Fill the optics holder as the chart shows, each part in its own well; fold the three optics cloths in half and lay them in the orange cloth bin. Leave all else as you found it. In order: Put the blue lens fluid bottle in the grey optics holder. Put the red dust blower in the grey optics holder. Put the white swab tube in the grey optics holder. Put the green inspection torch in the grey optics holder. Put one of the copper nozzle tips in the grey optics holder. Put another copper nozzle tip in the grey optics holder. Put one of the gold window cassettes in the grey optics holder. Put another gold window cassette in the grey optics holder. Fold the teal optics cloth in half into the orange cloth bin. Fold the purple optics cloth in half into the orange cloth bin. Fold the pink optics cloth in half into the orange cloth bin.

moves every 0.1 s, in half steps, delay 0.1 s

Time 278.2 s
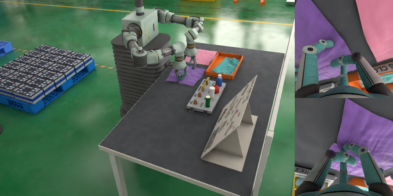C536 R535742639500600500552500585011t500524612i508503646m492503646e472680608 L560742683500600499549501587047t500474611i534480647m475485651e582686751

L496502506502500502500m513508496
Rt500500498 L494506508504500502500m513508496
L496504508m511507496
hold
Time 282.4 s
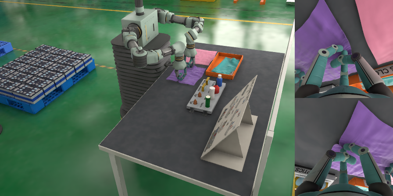C536 R535742639500600500552500585011t500523614i507503646m492503646e472680608 L559743684498600501549500587013t500475611i509494647m493498646e582687751

hold
Lt500500497
hold
L502504504
Rt500500501
Lt500500501
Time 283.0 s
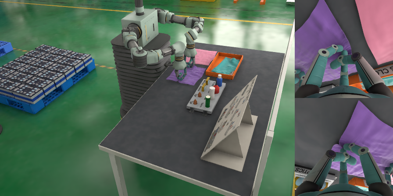C536 R535742639500600500552500585011t500524612i507503646m492503646e472680609 L559743684498600501549500587013t500475607i509494647m493498646e582687751

Rt500500502 Lt500500502
Lt500500502
hold
Rt500500498 Lt500500498
hold
L500498502500500500500
L502494502
L504488502500498498500
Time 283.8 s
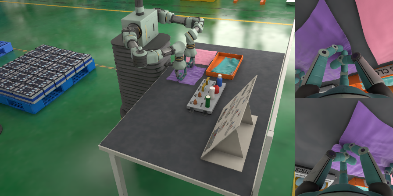C536 R535742639500600500552500585011t500524612i507503646m492503646e472680609 L559743684498600501549500587013t500475607i509495647m493498646e582687751

Rt500500501 L508482502t500500501
L510476502
Rt500500502 L510472502t500500502i497501498
Rt500500502 L512472500t500500502
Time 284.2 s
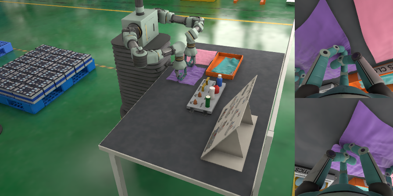C536 R535742639500600500552500585011t500524612i507503646m492503646e472680608 L560741684499600501548500588011t500475608i506497646m493497646e582686751

L510476500
Rt500500498 Lt500500498
hold
hold
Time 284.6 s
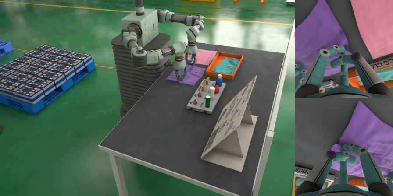C536 R535742639500600500552500585011t500524613i507503646m492503646e472680608 L562737684499600501548500588010t500475608i506497645m493497646e582683751

hold
hold
Lt500500501i506496500m494495500
Rt500500501
Rt500500502 Lt500500502i506496500m494495500
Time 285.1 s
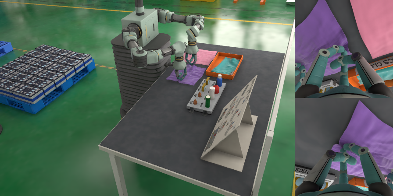C536 R535742639500600500552500585011t500524612i507503646m492503646e472680608 L562737684499600501548500588016t500475608i509495645m490494646e582683751

Rt500500502 Lt500500502i507496500m494496499
Li507495500m493496499
Rt500500498 Lt500500498i508495501m492496500
Li509494501m490494501
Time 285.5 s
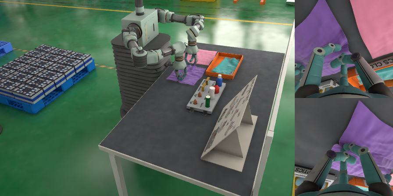C536 R535742639500600500552500585011t500524613i507503646m492503646e472680608 L562737684499600501548500588027t500475609i517490645m482490645e582683751

Li510494502m490494502
Li510494501m490494501
Li510494501m489494501
Rt500500501 Lt500500501i510494500m490494500
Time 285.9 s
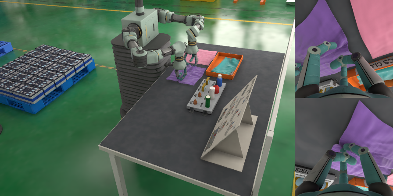C536 R535742639500600500552500585011t500524611i507503646m492503646e472680608 L562737684499600501548500588045t500475607i528483647m471483647e582683751

hold
Rt500500502 Lt500500502
Rt500500502 Lt500500502i502499500
L500498502t500500502
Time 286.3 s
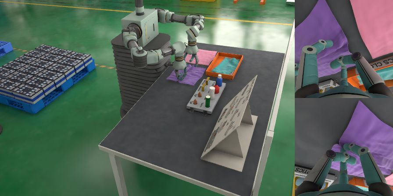C536 R535742639500600500552500585011t500524613i507503646m492503646e472680608 L562737684499600501548500588056t500475609i535479647m464479647e582683751

R502496506t500500498 L500504502t500500502
R504496508 L500510502
R506496512 L500516504
R506496512 L500518504
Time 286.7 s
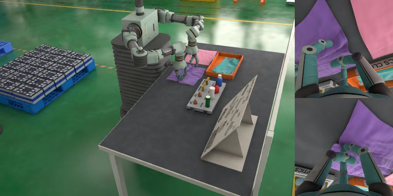C536 R536742640500600500552500585011t500524612i507503646m492503646e473680609 L562739684499600501548500588056t500475611i535479647m464479647e582684751

R506496510 L498516504
R504496508t500500501 L498514502
R502496506 L498512502
R502496506t500500502 L498508502
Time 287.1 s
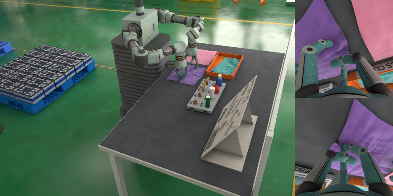C536 R537742641500600500552500585011t500524612i507503646m492503646e474680609 L562741684499600501548500588056t500475611i535479647m464479647e582686751

Rt500499502 L500506502
hold
Rt500500498
hold
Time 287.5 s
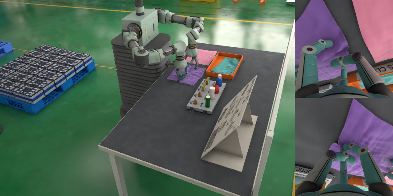C536 R537742641500600500552500585010t500523613i507503646m492503646e475680609 L562742684499600501548500588056t500475611i535479647m464479647e582686751

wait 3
Rt500500501 L498498504
hold
Rt500500502 L498500504
Rt500500502
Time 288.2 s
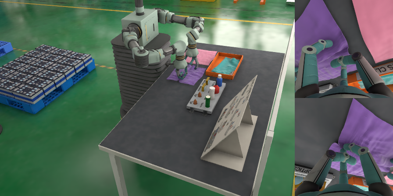C536 R537742641500600500552500585011t500524612i507503646m492503646e475680609 L562743684499600501548500588056t500475611i535479647m464479647e582686751

L500500502
Rt500500498
hold
L498500502
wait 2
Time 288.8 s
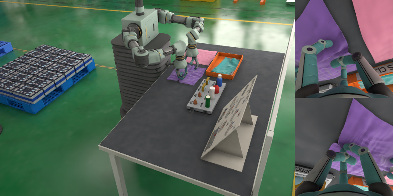C536 R537742641500600500552500585011t500523612i507503646m492503646e475680609 L562743684499600500548500588056t500475611i535479647m464479646e582686751

Rt500500501
hold
Rt500500502
Rt500500502
hold
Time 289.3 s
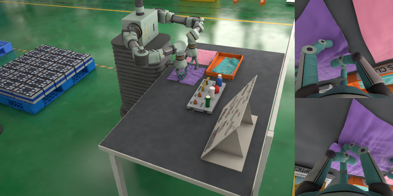C536 R537742641500600500552500585011t500523613i507503646m492503646e475680609 L562743684499600500548500588056t500475611i535480647m464479646e582687751

Rt500500498
hold
Lm507504502
Lm506504503
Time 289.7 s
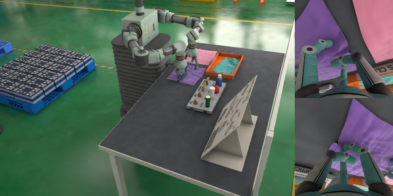C536 R537742641500600500552500585011t500524612i507503646m492503646e475680609 L562743684499600500548500588056t500475611i535480647m464479646e582687751

hold
R500498504 Lm506504502
Rt500500501 Lm507503502
Rt500500502 L498506506m507504502
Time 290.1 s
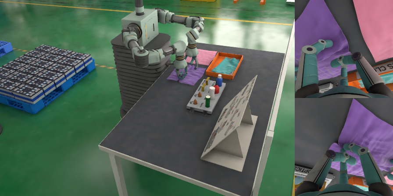C536 R537742642500600500552500585011t500524612i507503646m492503646e475680609 L562742684500600499548501588054t500475611i535479647m466481650e582686752

Rt500500502 Lm508504501
L498508506504500502500m510505500
Rt500500498 Lm511506499
Lm511506499
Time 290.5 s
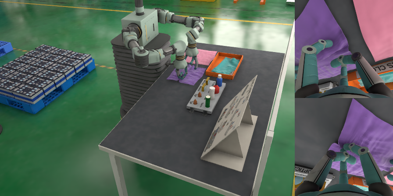C536 R537742642500600500552500585011t500524613i507503646m492503646e475680609 L563742683500600499548501588053t500475611i535479647m468481651e582686752

Lm511507499
Lm511507499
Lm512507499
Rt500500501 Lm512507498
Lm513507498
Rt500500502 Lm513508498
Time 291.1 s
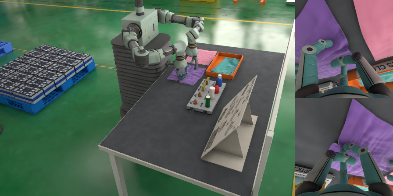C536 R537742642500600500552500585011t500524612i507503646m492503646e475680609 L563742683500600499548501588052t500475611i535479647m469482652e582686752

Rt500500502 L494506510
hold
Rt500500498 L494504510m514508497
hold
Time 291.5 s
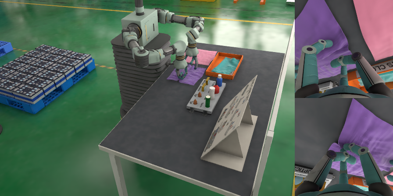C536 R537742642500600500552500585011t500523614i507503646m492503646e475680609 L563741683500600499548501588052t500475611i535479647m469482653e582686752

L496504508m514508497
Lm513508497
Lm512507497
Rt500500501 Lm512507497
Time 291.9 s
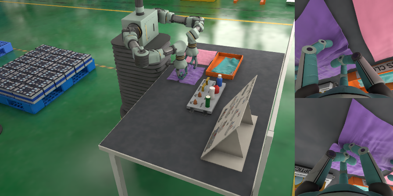C536 R537742642500600500552500585011t500524611i507503646m492503646e475680609 L563742684500600500548500588045t500475611i535479647m478487651e582686751

Lm512507497
Rt500500502 Lm511507496
Rt500500502 Lm509505497
L498500504m505503498
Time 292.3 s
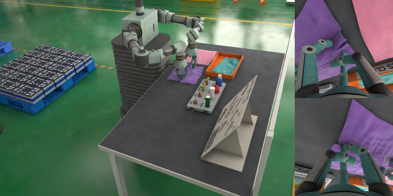C536 R537742642500600500552500585011t500523613i507503646m492503646e475680609 L562742684499600501548500588036t500475611i535479647m490494648e582686751

Rt500500498 L498500502
hold
hold
L500498502
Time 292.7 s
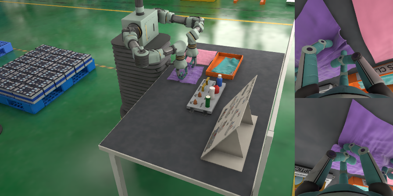C536 R537742642500600500552500585011t500524611i507503646m492503646e475680609 L562743684499600501548500588034t500475611i535480647m493496647e582686751

hold
Rt500500501
hold
Rt500500502
Rt500500502
hold
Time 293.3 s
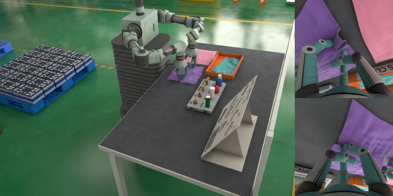C536 R537742642500600500552500585011t500524613i507503646m492503646e475680609 L562743684499600501548500588034t500475611i535479647m493496647e582686751

Rt500500498 L500500502
hold
hold
hold
hold
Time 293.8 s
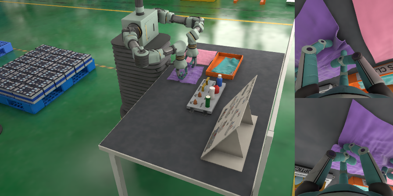C536 R537742642500600500552500585011t500524612i507503646m492503646e475680609 L562743684499600501548500588033t500475611i536480647m493496646e582686751

Rt500500501
hold
Rt500500502
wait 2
Rt500500498
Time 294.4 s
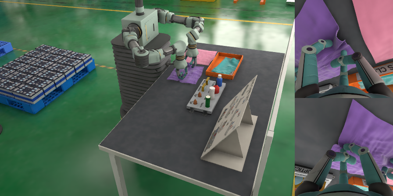C536 R537742642500600500552500585011t500524614i507503646m492503646e475680609 L562743684499600501548500588033t500475611i536480647m493496646e582686751

Li492504502m503502498
Li494503502
Li493504502
Li491505501
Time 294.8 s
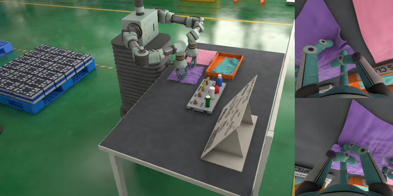C536 R537742642500600500552500585011t500524612i507503646m492503646e475680609 L562742684498600501548500588031t500475611i534480649m496497645e582686751

Rt500500501 Li490505500
Li489506499
Rt500500502 L502504504i488507499
Rt500499502
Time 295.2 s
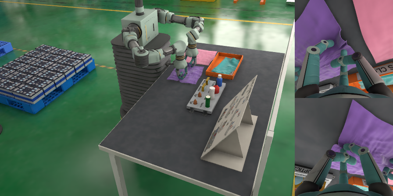C536 R537742642500600500552500585011t500524612i507503646m492503646e475680609 L562742684498600501548500588029t500475611i532482650m496498644e582686751

Li488507498
Rt500500498 Li487507498
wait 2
Li487507497
Li487507497
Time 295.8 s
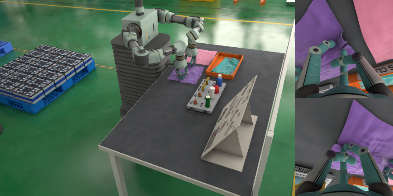C536 R537742642500600500552500585011t500523612i507503646m492503646e475680609 L561742684497600501548500588026t500475611i529483650m496498644e582686751

Rt500500501 L506502504i487507497
Li488507497
Rt500500502 L504502502i488507497
Rt500500502 Li489507497
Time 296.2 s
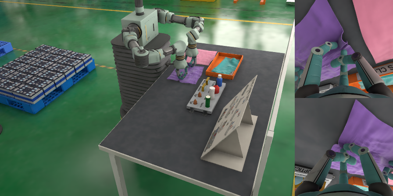C536 R537742642500600500552500585011t500524612i507503646m492503646e475680609 L562742684498600501548500588020t500475611i521488649m496498644e582686751

Li489506497
Rt500500498 Li489506497
L500500504i489506496
L500500504i489506496
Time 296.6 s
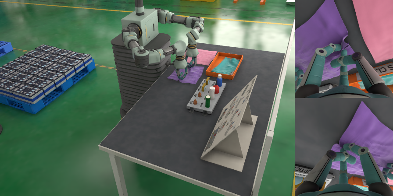C536 R537742642500600500552500585011t500524613i507503646m492503646e475680609 L562743684499600501548500588014t500475611i513492647m496498644e582686751

L500502504i490506496
hold
hold
Rt500500501 Lt500500499
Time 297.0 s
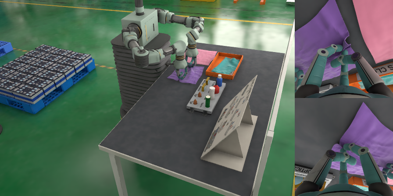C536 R537742642500600500552500585011t500523612i507503646m492503646e475680609 L562743684499600501548500588013t500475611i511494647m494499645e582686751

Rt500500502 Lt500500497
Rt500500502
Lt500500497
Rt500500498
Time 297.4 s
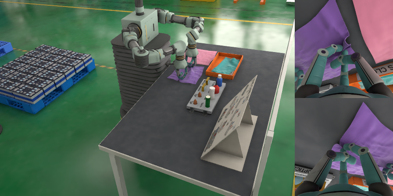C536 R537742642500600500552500585011t500523613i507503646m492503646e475680609 L562743684499600501548500588013t500475607i511494647m494500645e582686751

hold
Lt500500501
hold
Lt500500502
R500494502t500500501 L502500502t500500502
R500490502 L502494502
R500484502t500500502 L502488502t500500498
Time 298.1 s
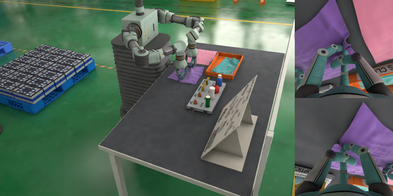C536 R537742642500600500552500585011t500524612i507503646m492503646e475680609 L562743684499600501548500588013t500475609i511494647m494500645e582686751

R500476502t500500502 L500478504
R500468502500498500500 L498468504
R500462502t500500498 L496460504
R500458502 L498456502
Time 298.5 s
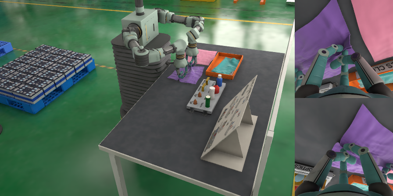C536 R537738642500600500552500586011t500523614i507503646m492503646e475678609 L562740684499600501548500588013t500475607i510495647m494500645e582684751

R500456502500498500500 L498456502t500500501
R502456502 L498454502
R502456502500498500500 L498454502t500500502
R502454502500498500500t500500501 L498454502500500498500t500500502
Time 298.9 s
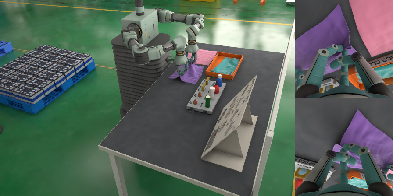C536 R537732641500600500551500586011t500523611i507503646m492503646e475674609 L562733684499600501548500588013t500474608i510495647m494500645e582679751

R502454502 L498454502
R500454502500498500500t500500502 L498454504t500500498
R500456502t500500502 L498454504498498500500
R502456502498498500500 L498454504
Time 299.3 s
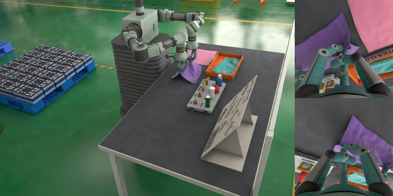C536 R538725641500600500550500587011t500523613i507503646m492503646e475670609 L562726684500600501548499588013t500474608i510495647m494500645e582674751

R502456504t500500498 L500454502
R502454504500496500500 L500454502
R500454502 L500454502t500500501
R502454502 L498454502500500498500
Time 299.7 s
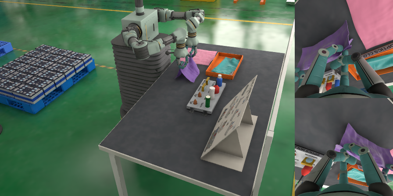C536 R538720641500600500549500587011t500524612i507503646m492503646e476667610 L562720684499600500547500588013t500474607i510495647m494500645e582670751

R502456502500498500500 L498454504t500500502
R502458502t500500501 L498456504t500500502
R500460502 L498460504
R500466502500498500500t500500502 L498466502t500500498
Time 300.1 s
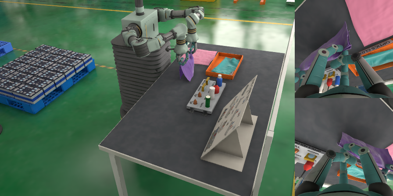C536 R539712641500600500548500588011t500524612i507503646m492503646e476663611 L562713684500600500547500588013t500475610i510495647m494500645e581664751

R500472502t500500502 L498472502
R500478502 L500478502
R500484502t500500498 L500484504
L500488504
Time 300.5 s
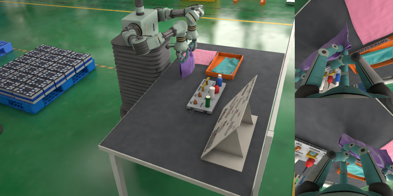C536 R539708641500600500547499588011t500524614i507503646m492503646e476661611 L562709684500600500547500588013t500474607i510495647m494500645e581661751

Lt500500501
hold
R498496504 Lt500500502
Rt500500501 Lt500500502
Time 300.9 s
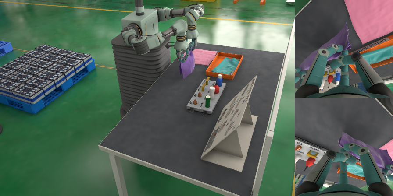C536 R539708641500600500547500588011t500524612i507503646m492503646e476660611 L562708684500600500547500588013t500474608i510495647m494500645e581661751

hold
Rt500500502 Lt500500498
hold
hold
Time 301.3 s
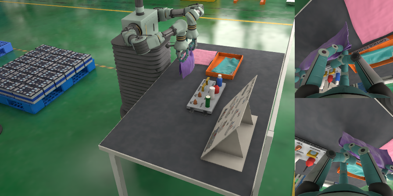C536 R539707641500600500547500588011t500524613i507503646m492503646e476660611 L562708684500600500547499588013t500474609i510495647m494500645e581661751

Rt500500498
hold
Lt500500501
hold
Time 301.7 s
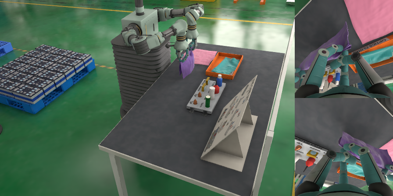C536 R539707641500600500547500588011t500524611i507503646m492503646e476660611 L562708684500600500547499588013t500474608i510495647m494500645e581661751

Lt500500502
Rt500500501 Lt500500502
hold
R504496504498500500500t500500502 L502496504t500500498
R510496508t500500502 L510496508498500498500
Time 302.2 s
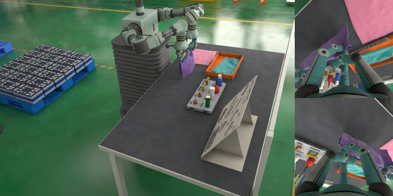C536 R539707641500600500547500588011t500524613i507503646m492503646e476660611 L562708684500600500547499588013t500474609i510495647m494500645e581661751

R522494512498500498500 L520494512
R532492518498500496500t500500498 L532492518496500496500
R544488522496500494500 L542490522496500494500
R554486526496500492500 L552486528496500492500t500500501
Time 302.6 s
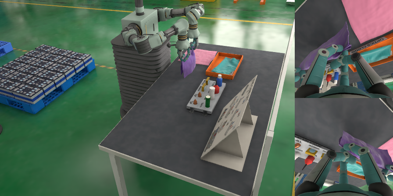C536 R543707643502600499547500588011t500524612i507503646m492503646e480660613 L566707686502600499547500588013t500474607i510495647m494500645e582660754

R560486531494500490500 L560486531494500490500
R564486533494500490500 L564484533494500490500t500500502
R566486533494500490500t500500501 L566484533494500490500t500500502
R568486533494500490500 L566484533494498490500
